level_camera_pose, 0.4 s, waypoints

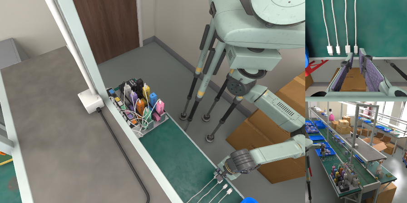R 348 874 164, 0 100 0, -58 0 82, 16. Base. Camera 928, 0 82 57, 100 0 0
R587718291500600500442500582016 B500500500

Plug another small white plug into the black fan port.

R583726288500600500441500581016
